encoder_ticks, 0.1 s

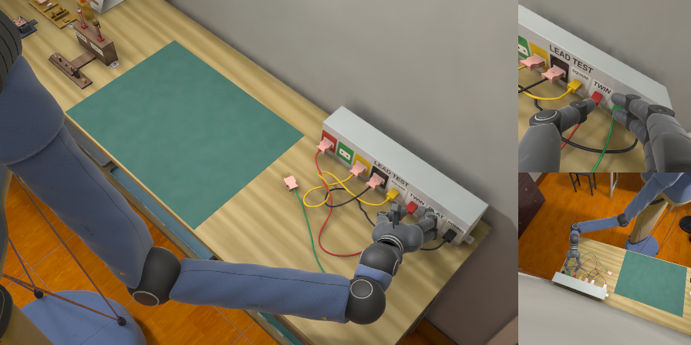R joints -13 18 102 82 -73 -26 85, 133 -1039 92, 70 -50 -51, -40 -86 30, 27, tips 0 -27 177, 15 20 176, -15 25 177. Torso joints 894. Base. Camera -528 -655 1261, 56 -1 -83, -2 -100 0
1903,2251,3214,2977,1219,1749,3015,27,0,-27,177,15,20,176,-15,25,177,894,0,0,2048

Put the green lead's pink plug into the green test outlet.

1816,2247,3135,2998,1191,1848,3057,29,0,-27,177,15,24,178,-15,25,177,895,0,0,2048
